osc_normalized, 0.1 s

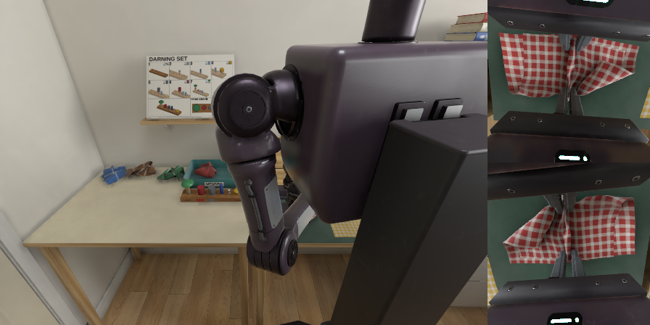R 426 -39 814, -10 2 -99, 21 98 0, 11. L 337 -20 815, 18 -4 -98, -22 -98 0, 4. Base. Camera -291 289 1482, 86 -16 -48, -19 -98 -2

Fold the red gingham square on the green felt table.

[-0.002, -0.003, 0.000, 0.000, 0.000, 0.000, 0.08, -0.003, 0.002, 0.000, 0.000, 0.000, 0.000, 0.23, 0.000, 0.000, 0.000]
